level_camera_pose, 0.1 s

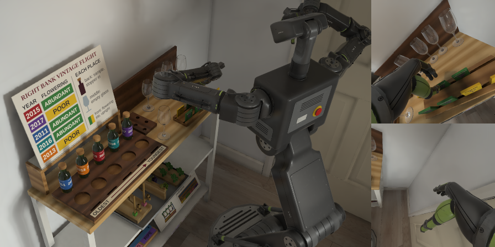R 501 925 1744, 0 100 0, -35 0 94, 96, tips 15 -12 123, 21 106 124, 4 106 125, -13 107 122, -28 104 102. L 69 1165 1583, -6 100 4, 80 7 -60, 22, tips 15 -28 124, 24 -65 126, 6 -65 125, -10 -40 66, -22 -39 59. Base. Camera 1256, 3 65 76, 100 -4 0
R625731686500600500465500594096t500500500i500500500m500500500r500500500l500500500 L517791646494600504580507440022t500500500i500500500m500500500r500500500l500500500 B500500500

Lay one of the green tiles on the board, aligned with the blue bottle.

L517794645494600504580507440022
